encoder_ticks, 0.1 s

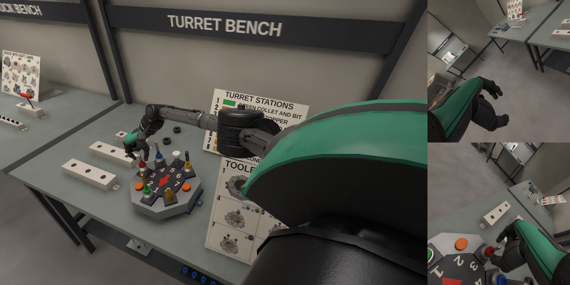R joints 63 38 -67 40 96 -47 -42, 635 -346 149, -1 -1 -100, 87 50 -1, 17, tips 15 24 124, 15 68 125, 6 44 68, -10 41 59, -22 41 54. L joints 85 87 -66 109 82 -74 23, 455 406 448, -1 0 -100, -100 -1 1, 43, tips 15 -17 125, 24 -76 125, 6 -76 125, -10 -41 66, -22 -39 59. Torso joints 426. Base. Head -51 38. Camera 56 -67 678, 49 -61 -62, -78 -63 0
2761,2478,1289,2499,3141,1512,1565,17,15,24,124,15,68,125,6,44,68,-10,41,59,-22,41,54,3019,3041,1295,3287,2979,1203,2307,43,15,-17,125,24,-76,125,6,-76,125,-10,-41,66,-22,-39,59,426,0,0,2048,1465,2481

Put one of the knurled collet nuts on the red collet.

2761,2478,1289,2499,3140,1512,1565,18,15,24,124,15,70,125,6,44,72,-10,42,64,-21,39,58,3019,3041,1294,3287,2979,1203,2307,43,15,-17,125,24,-76,125,6,-76,125,-10,-41,66,-21,-39,59,426,0,0,2048,1465,2481
